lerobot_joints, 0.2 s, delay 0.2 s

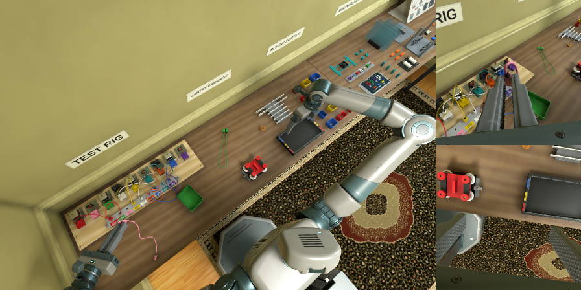R joints -5 124 15 113 124 -84 27, 438 -459 403, 0 0 -100, 0 -100 0, 128. L joints 22 65 28 110 112 -89 -6, 505 445 440, 55 -68 -48, -68 -70 22, 11. Torso joints 696. Base. Camera 242 174 1353, 32 -24 -92, -59 -81 0
{"right_j1.pos": -5.5, "right_j2.pos": 123.9, "right_j3.pos": 15.4, "right_j4.pos": 112.8, "right_j5.pos": 124.4, "right_j6.pos": -84.5, "right_j7.pos": 27.3, "right_grip.pos": 100, "left_j1.pos": 21.9, "left_j2.pos": 65.4, "left_j3.pos": 28.3, "left_j4.pos": 110.4, "left_j5.pos": 111.7, "left_j6.pos": -89.3, "left_j7.pos": -6.3, "left_grip.pos": 8, "t1.pos": 695.5, "forward.pos": 0.0, "left.pos": 0.0, "turn_left.pos": 0.0}

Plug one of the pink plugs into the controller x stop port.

{"right_j1.pos": -5.5, "right_j2.pos": 123.9, "right_j3.pos": 15.4, "right_j4.pos": 112.8, "right_j5.pos": 124.4, "right_j6.pos": -84.5, "right_j7.pos": 27.3, "right_grip.pos": 100, "left_j1.pos": 19.5, "left_j2.pos": 49.5, "left_j3.pos": 30.2, "left_j4.pos": 111.8, "left_j5.pos": 91.4, "left_j6.pos": -75.2, "left_j7.pos": -35.3, "left_grip.pos": 0, "t1.pos": 695.6, "forward.pos": -0.1, "left.pos": 0.2, "turn_left.pos": 0.0}
